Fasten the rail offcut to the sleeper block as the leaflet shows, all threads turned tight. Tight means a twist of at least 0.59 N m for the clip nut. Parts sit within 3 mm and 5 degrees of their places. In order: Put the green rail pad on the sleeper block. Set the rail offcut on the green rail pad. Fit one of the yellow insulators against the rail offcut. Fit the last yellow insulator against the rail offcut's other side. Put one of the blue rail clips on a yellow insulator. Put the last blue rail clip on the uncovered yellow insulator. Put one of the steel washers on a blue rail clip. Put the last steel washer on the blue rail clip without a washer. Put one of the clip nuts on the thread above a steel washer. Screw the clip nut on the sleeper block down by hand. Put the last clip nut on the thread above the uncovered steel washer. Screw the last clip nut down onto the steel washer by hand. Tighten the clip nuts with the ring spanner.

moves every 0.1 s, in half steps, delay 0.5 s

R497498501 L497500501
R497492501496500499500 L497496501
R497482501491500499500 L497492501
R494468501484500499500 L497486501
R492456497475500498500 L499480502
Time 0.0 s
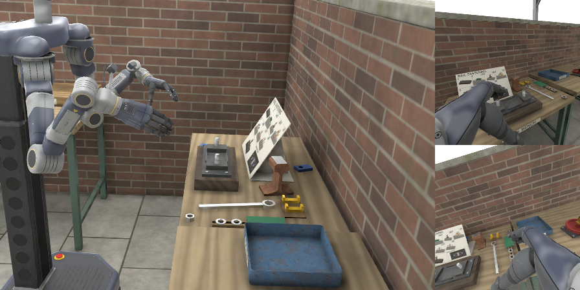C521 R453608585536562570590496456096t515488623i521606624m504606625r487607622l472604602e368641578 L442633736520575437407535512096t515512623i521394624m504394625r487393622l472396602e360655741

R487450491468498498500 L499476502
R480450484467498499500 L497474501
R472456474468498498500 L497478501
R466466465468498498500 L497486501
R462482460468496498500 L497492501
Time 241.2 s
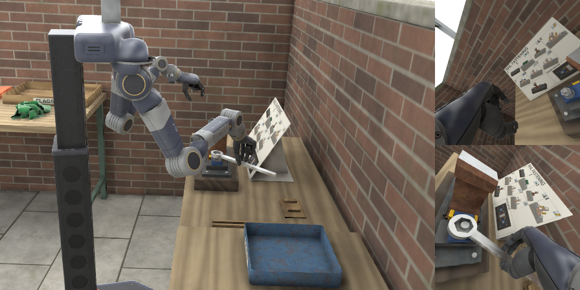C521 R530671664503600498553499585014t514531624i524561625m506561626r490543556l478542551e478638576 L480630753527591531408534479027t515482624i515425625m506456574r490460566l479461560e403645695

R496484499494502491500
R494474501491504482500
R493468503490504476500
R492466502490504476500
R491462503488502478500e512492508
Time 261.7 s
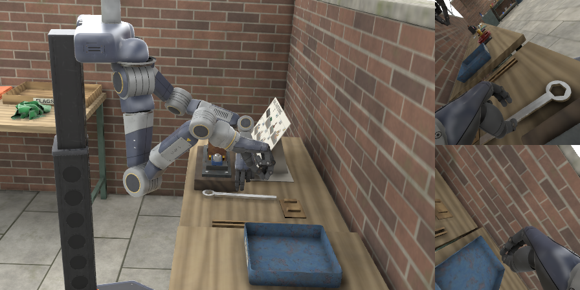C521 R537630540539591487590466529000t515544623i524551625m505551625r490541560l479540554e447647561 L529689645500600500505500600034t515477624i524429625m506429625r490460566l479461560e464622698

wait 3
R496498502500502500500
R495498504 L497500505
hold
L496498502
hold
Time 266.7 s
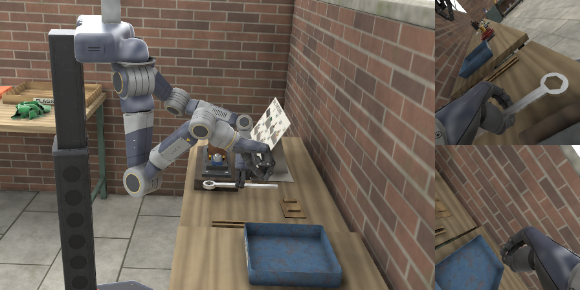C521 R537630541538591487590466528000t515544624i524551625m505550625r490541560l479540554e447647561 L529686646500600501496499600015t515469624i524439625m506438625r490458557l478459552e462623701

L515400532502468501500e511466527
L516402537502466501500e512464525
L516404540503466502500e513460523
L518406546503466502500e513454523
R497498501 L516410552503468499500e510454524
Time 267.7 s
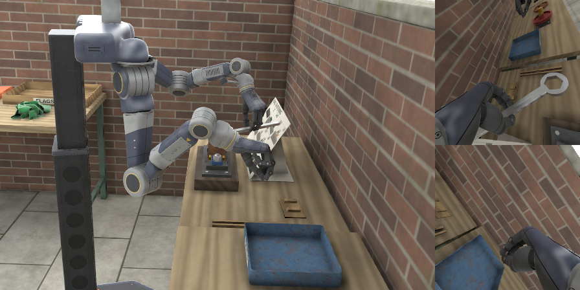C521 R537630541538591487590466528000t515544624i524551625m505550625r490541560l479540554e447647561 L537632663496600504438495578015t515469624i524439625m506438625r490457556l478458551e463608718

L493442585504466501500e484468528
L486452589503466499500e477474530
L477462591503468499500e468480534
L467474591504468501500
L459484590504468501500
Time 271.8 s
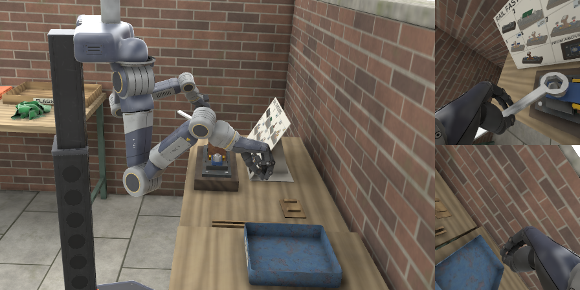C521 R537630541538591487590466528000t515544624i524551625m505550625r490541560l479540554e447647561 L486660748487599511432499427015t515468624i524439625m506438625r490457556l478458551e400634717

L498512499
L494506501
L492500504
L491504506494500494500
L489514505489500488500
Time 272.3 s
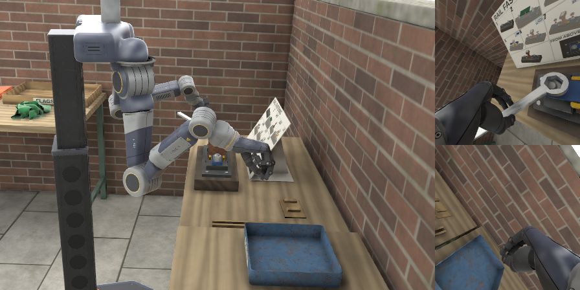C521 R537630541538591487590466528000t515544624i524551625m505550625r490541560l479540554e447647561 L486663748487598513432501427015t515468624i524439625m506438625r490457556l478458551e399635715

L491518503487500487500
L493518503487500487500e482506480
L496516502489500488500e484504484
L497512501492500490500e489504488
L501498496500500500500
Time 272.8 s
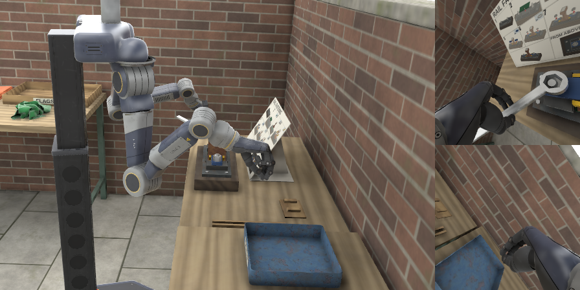C521 R537630541538591487590466528000t515544624i524551625m505550625r490541560l479540554e447647561 L485666749489599511432500427015t515468624i524439625m506438625r490457556l478458551e397636713

L502488494509500508500
L501494496507500504500
L498504499498500499500
L498504499497500498500
L498498499499500497500
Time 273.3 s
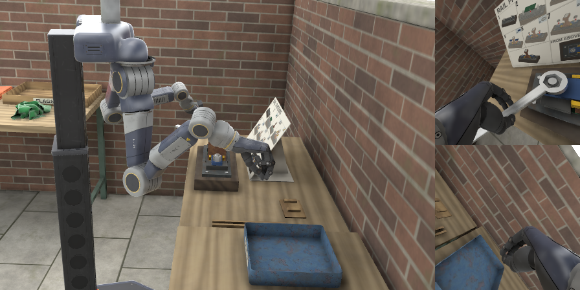C521 R537630541538591487590466528000t515544624i524551625m505550625r490541560l479540554e447647561 L485672749500600500432500427015t515468624i524438625m506438625r490457556l478458551e393638707

hold
L498496496
hold
L499500497498500499500t501486495i499507498m500506497
L498506499495500497500t500495499i500502499m500502499
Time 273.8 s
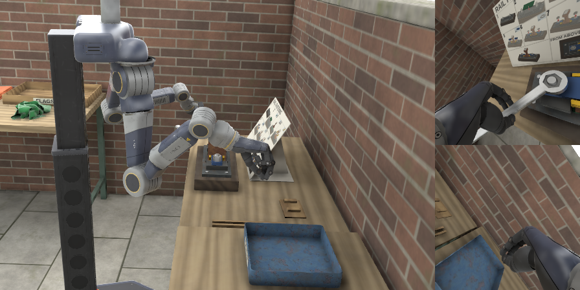C521 R537630541538591487590466528000t515544624i524551625m505550625r490541560l479540554e447647561 L485673749498600502432500426015t515468624i524438625m506438625r490457556l478458551e394638708

L497510498491500492500t500501500i500499500m500499500
L496512499491500489500t500502500i500498500m500498500
L497512501492500490500t500502499i500496500m500496500
L499508504494504494500t500502499i500495500m500495500
L503504507497508498500
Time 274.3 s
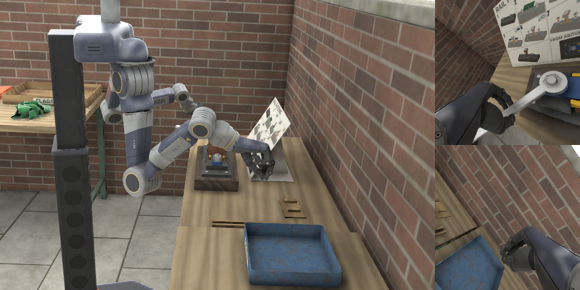C521 R537630541538591487590466528000t515544624i524551625m505550625r490541560l479540554e447647561 L485673749499600502432501426015t515468624i524438625m506438625r490457556l478458551e393638707

L506500509500510500500
L506500509500510500500
L506498509500510500500t501498500
L507498507500510500500
L507498507500510500500t500497500
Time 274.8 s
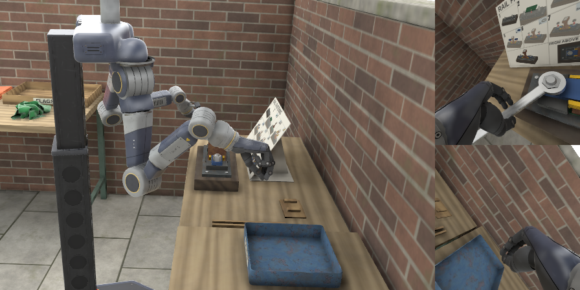C521 R537630541538591487590466528000t515544624i524551625m505550625r490541560l479540554e447647561 L485676749506600495431500427024t514473624i524434625m506434625r490457556l478458551e391639704

L506498506500510500500t500495500
L506500506500508500500
L504500505501506498500t500494499
L504498505501506498500t500494499
L504500505500506500500t500493499
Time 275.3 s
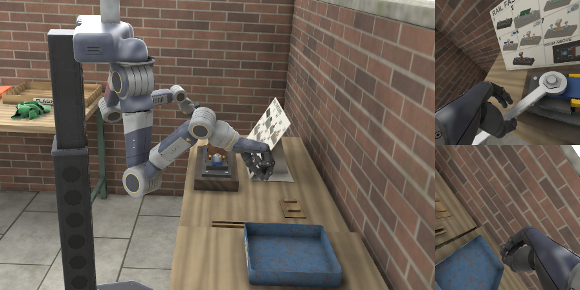C521 R537630541538591487590466528000t515544624i524551625m505550625r490541560l479540554e447647561 L487676751506600494425500434030t515477624i524433625m506432625r490457556l478458551e392636710

L506500506500508500500
L507500504500508500500t499493498e500488517
L505500503500506500500t499493498e500488517
L505500503500506500500t499492498
L505498503501506498500
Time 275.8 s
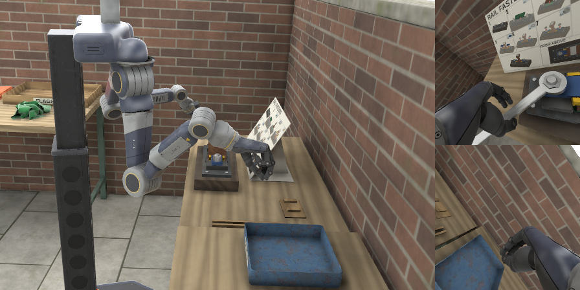C521 R537630541538591487590466528000t515544624i524551625m505550625r490541560l479540554e447647561 L489676752505600493420500440029t515476625i524433625m506432625r490457556l478458551e392634713

L506498506501506498500
L506498506500508500500t500492498
L507498504500508500500
Lt500491498
hold
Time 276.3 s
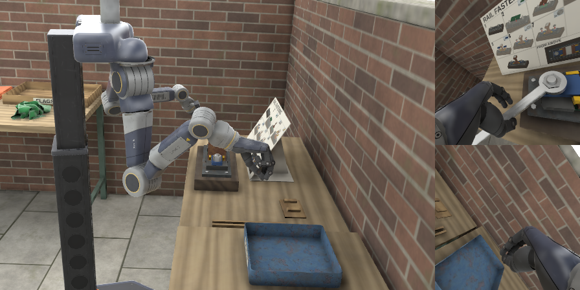C521 R537630541538591487590466528000t515544624i524551625m505550625r490541560l479540554e447647561 L491676754504600493416500446028t515475624i524433625m506432625r490457556l478458551e392631718

hold
Lt499490498
hold
hold
L505500503500504500500
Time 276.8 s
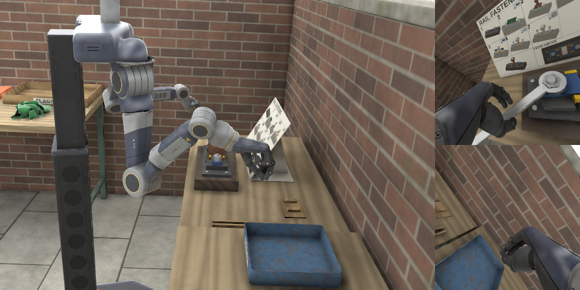C521 R537630541538591487590466528000t515544624i524551625m505550625r490541560l479540554e447647561 L492676754504600493413500451028t515475624i524433625m506432625r490457556l478458551e393630720

L508498506500510500500
L510498507501512498500
L512498508501512498500
L513498506500512500500t500492499
L513498506500512500500
L510498507501510498500
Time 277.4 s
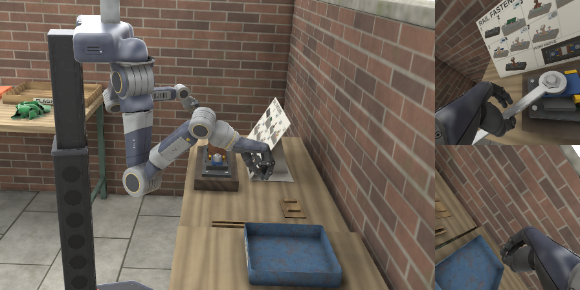C521 R537630541538591487590466528000t515544624i524551625m505550625r490541560l479540554e447647561 L492676755504600492412499452026t514473624i524433625m506432625r490457556l478458551e394629721

L508498506501508498500
L509500504501506498500t499487497
L509500504501506498500t499486497
L511500505500506500500t499485496
L511500505500506500500
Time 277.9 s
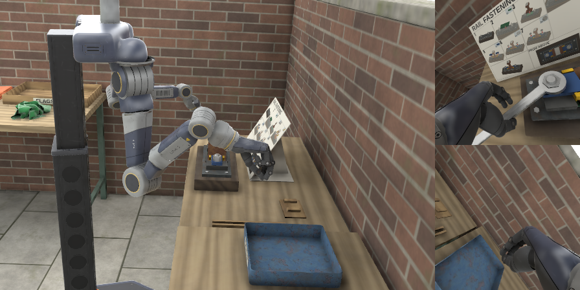C521 R537630541538591487590466528000t515544624i524551625m505550625r490541560l479540554e447647561 L495676756502600492407499462029t515476625i524433625m506432625r490457556l478458551e396626725

L511500505501508498500t499484496
L509500504499508497500
L509500504499506497500t499483496
L511502505501506498500t499482495
L514502505501508498500t498481495
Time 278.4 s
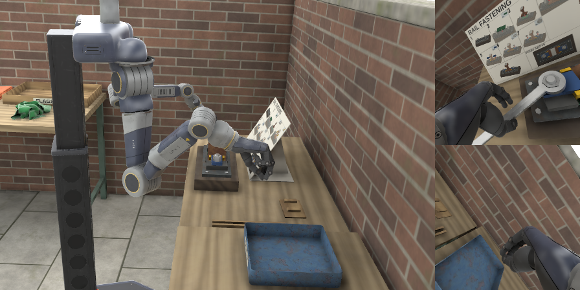C521 R537630541539591487590466528000t515544624i524551625m505550625r490541560l479540554e447647561 L497676757502600492405499469029t516477625i524433625m506432625r490457556l478458551e398625728

L514502505501508498500t498480495
Lt498478495
L511504505t498476494
Lt498475494
Lt498474494
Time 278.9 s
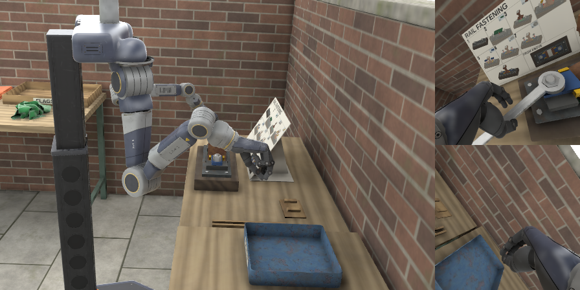C521 R536630541539591487590466528000t515544624i524551625m505550625r490541560l479540554e447647561 L498676757502600492403500475031t516479624i524433625m506432625r490457556l478458551e400624729

Lt498473494
Lt497473493
Lt497472493
Lt497471493
L508504506501498498500
L499504502501488498500t497470492
L488504497501478498500e476512482
L485504497501476498500e475514480
L488502497501480498500e482514480
L494500498501488498500t499483494
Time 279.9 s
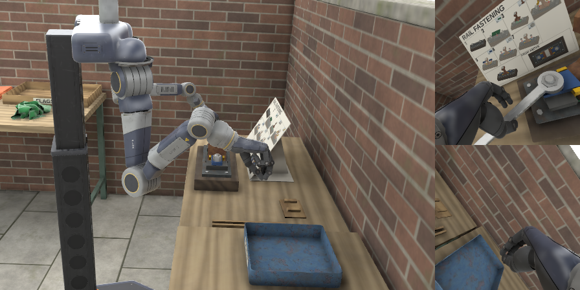C521 R536630541539591487590466528000t515544624i524551625m505550625r490541560l479540554e447647561 L498676757501600492403499478032t515479625i524433625m506432625r490457556l478458551e401623730

Lt500487495
Lt500490496
Lt501492497
Lt502498500i499504500r500503510l501503509
Lt502504502i499505500
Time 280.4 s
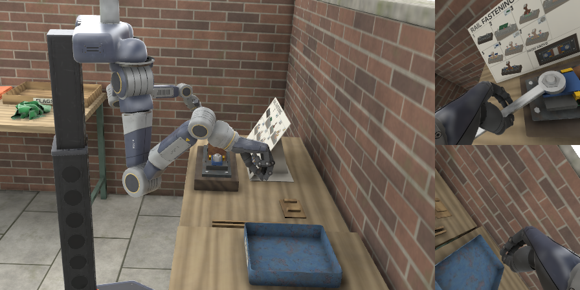C521 R537630541538591487590466528000t515544624i524551625m505550625r490541560l479540554e447647561 L495676756502600492407499462018t513465623i524433625m506432625r490457556l478458551e396626725

Lt501505502i500505500m500499500
Li500505500
Li500505500
Li500506500
Lt501491498i499503499m500503499l500500499
Lt502484495i499506497m500507498r500500497l500500497
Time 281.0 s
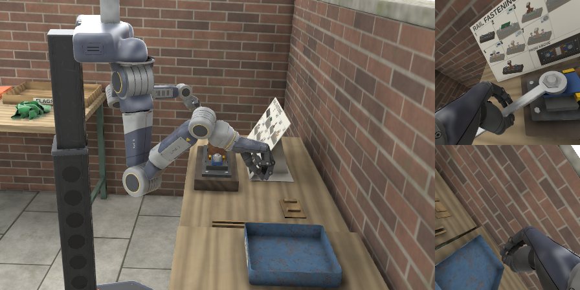C521 R537630541538591487590466528000t515544624i524551625m505550625r490541560l479540554e447647561 L495676756503600493408500460021t515469624i523436625m506432625r490460565l479461559e395626725

Lt502478493i498509496m500509497
Lt502480494i498511496r500500497l501500497
Li498512496r500500497l501499498
Li498513496l501499498
Lr500500497l500500498
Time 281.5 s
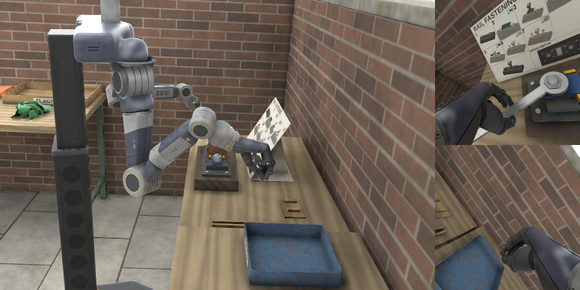C521 R537630541538591487590466528000t515544624i524551625m505550625r490541560l479540554e447647561 L495676756503600493408500460021t515471625i524439626m506432625r490460566l479461560e395626725

Ll500500498
L500490500506500502500r500499497l500500498
L500482500513500506500
L498472499519500508500r500499498l500499498
L499470497520500506500
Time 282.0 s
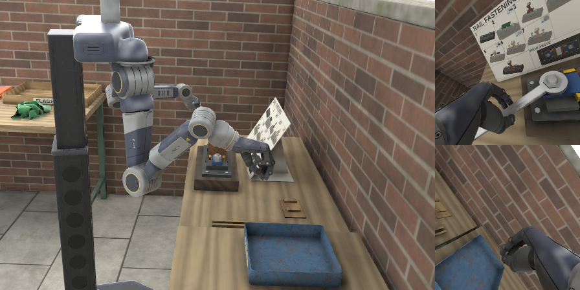C521 R537630541538591487590466528000t515544624i524551625m505550625r490541560l479540554e447647561 L495676756503600493408500460015t515468624i524438626m506437623r490460561l479460555e395626725

L498484496508500503500
L498498496492500497500r499499499l500499499
L497512498481502492500
L498518499478502490500
L497504501491500496500
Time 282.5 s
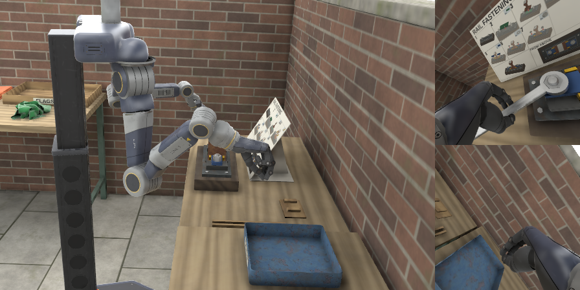C521 R537630541538591487590466528000t515544624i524551625m505550625r490541560l479540554e447647561 L495672756498600505408500460015t515467624i524438626m506437624r490459557l478459552e396626726

L497482501508500503500e499490509
L499466497522500507500e502486516
L499462494525500510500
L499480494509500504500
L499504497491500496500
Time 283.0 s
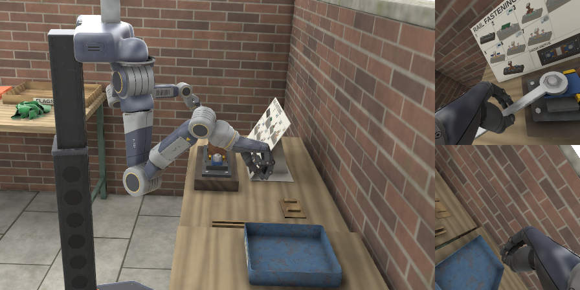C521 R537630541538591487590466528000t515544624i524551625m505550625r490541560l479540554e447647561 L495675756503600493408500461015t515467624i524438626m506437624r490458556l478458551e395626725

L498520499478500490500
L497522501473500489500
L497504501489500495500
L497478501511502502500
L498462496525502510500
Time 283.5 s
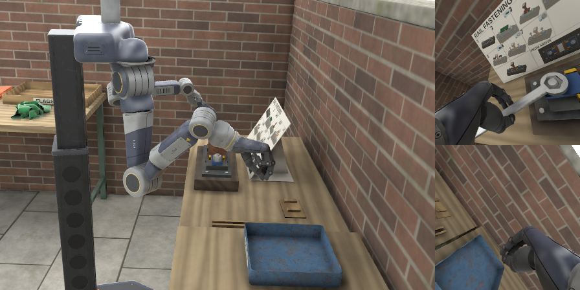C521 R537630541538591487590466528000t515544624i524551625m505550625r490541560l479540554e447647561 L495671756499600503408500460015t515467624i524438626m506437624r490458556l478458551e395625727

L500454493532500514500e509482518
L502454489533500515500e515484520
L502458489528500512500e518488517
L501464491516500506500e513490513
L501470491e507490512
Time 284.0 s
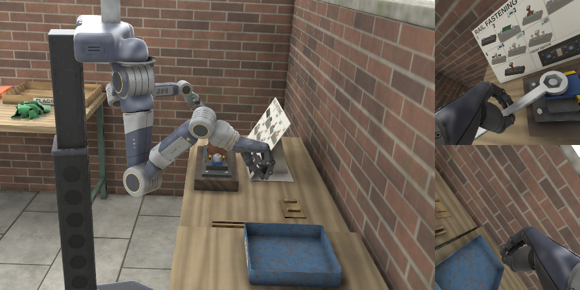C521 R537630541538591487590466528000t515544624i524551625m505550625r490541560l479540554e447647561 L495670756500600501408500461015t515467624i524438626m506437624r490458556l478458551e395625727

L500480493498500499500e506494506
Le503496502
hold
hold
hold
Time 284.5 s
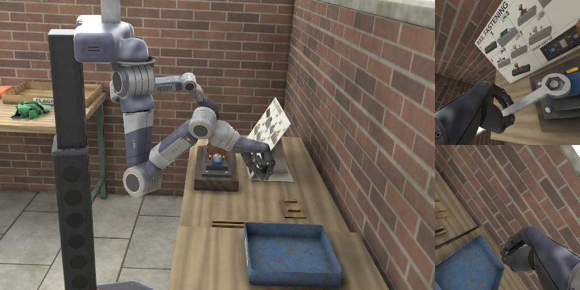C521 R537630541538591487590466528000t515544624i524551625m505550625r490541560l479540554e447647561 L495661755491598520408500461015t514467624i524438626m506436624r490458556l478458551e398622730

hold
L498486499
L499472497500502500500
L499446494500508500500
L498422492497516501500
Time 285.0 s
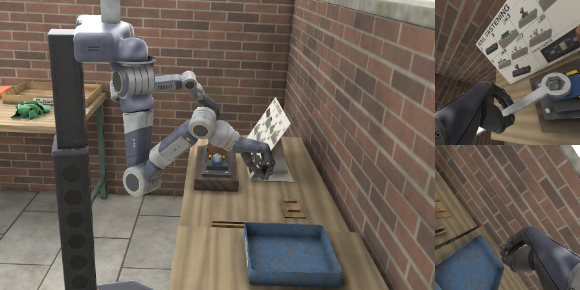C521 R537630541538591487590466528000t515544624i524551625m505550625r490541560l479540554e447647561 L496660755492598519408500461015t514467624i524438626m506436624r490458556l478458551e398621731

L500406486494524501500t503483494i497514495m499506498r500499499e503448538
L502400479494532501500e505442539
L504400469494536501500e510444536
L508402460494536501500e518448531
L510408449494536501500e525454527
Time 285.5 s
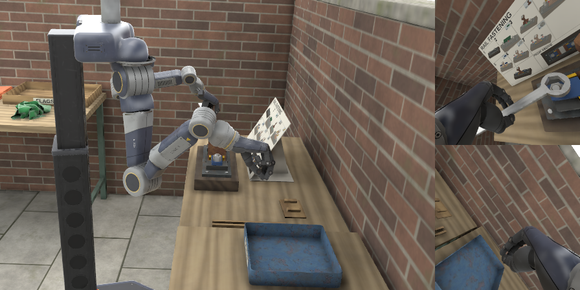C521 R537630541538591487590466528000t515544624i524551625m505550625r490541560l479540554e447647561 L496650754493598519406499467015t514467624i524438626m506436624r490458556l478458551e398617734

L513414441496536499500e529454525
L514424432496536499500e532456521
L514432425496536499500
L517442417496536499500
L520452412496536499500
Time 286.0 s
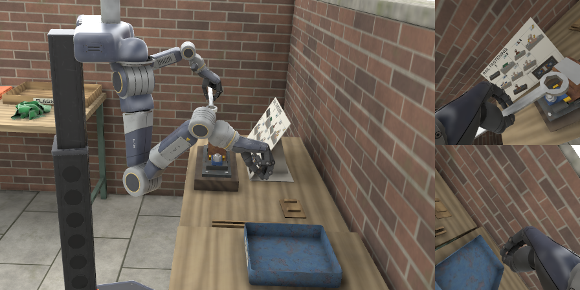C521 R537630541538591487590466528000t515544624i524551625m505550625r490541560l479540554e447647561 L498626747497599516400498496015t514467624i523438626m506437624r490457556l478458551e400605742

L521462408496536499500e554480505
L520472405497536498500e558482500
L522484404498536499500e560490497
L522494404498536499500e563496492
L522504404499536497500e561500488
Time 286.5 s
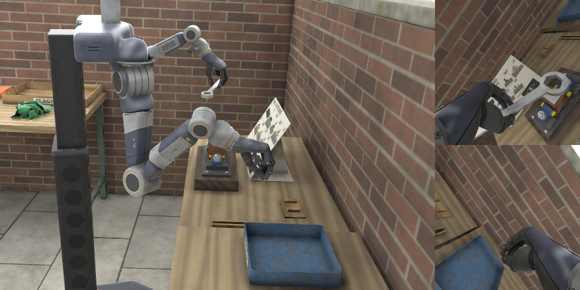C521 R537630541538591487590466528000t515544624i524551625m505550625r490541560l479540554e447647561 L503609726502599512405498531015t514467624i523438626m506437624r490457556l478458551e410594747

L522514404498536496500e560508483
Rt500502499 L520524405498536496500e558516479
L520532410499536497500e554522476
L518542416499536497500e553524471
L516552419499536497500e543530471
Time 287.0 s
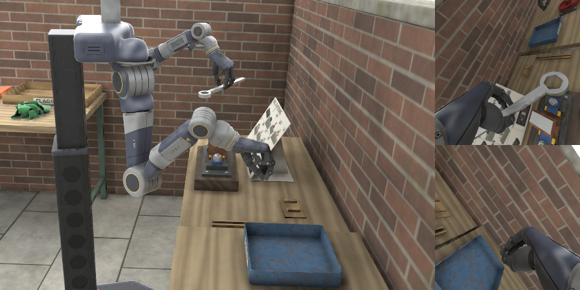C521 R537630541538591487590466528000t515544624i524551625m505550625r490541560l479540554e447647561 L509605700507599509421500562015t514467624i523438626m506437624r490457556l478458551e426591747

L513560427501538496500e537532470
L512568436501538496500e531536468
L511576445501536496500e524538468
L509582455502536494500e518538469
L506588466502536494500e509540472
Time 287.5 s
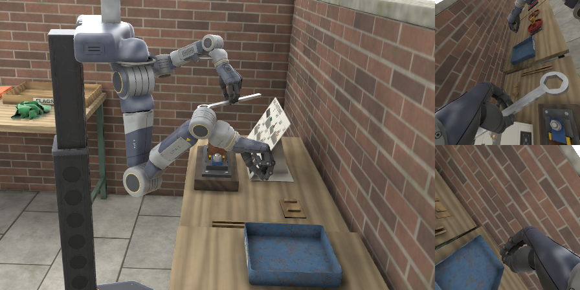C521 R537630541538591487590466528000t515544623i524551625m505550625r490541560l479540554e447647561 L516615675512599505448502585015t514467624i523438626m506437624r490457556l478458551e442595740

Rt499502499 L502588475502534494500e506536473
L498572484502528494500e503528478
L497552493501522496500e503520485
L497530498501512498500t503484495e503510492
L497508501501504498500
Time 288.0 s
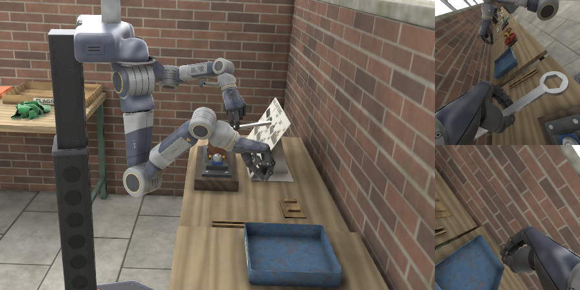C521 R537630541538591487590466528000t515544623i524551625m505550625r490541560l479540554e447647561 L520640658517598501484502599015t514467624i523438626m506437624r490457556l478458551e451607730

L497498501
hold
hold
hold
B501506494
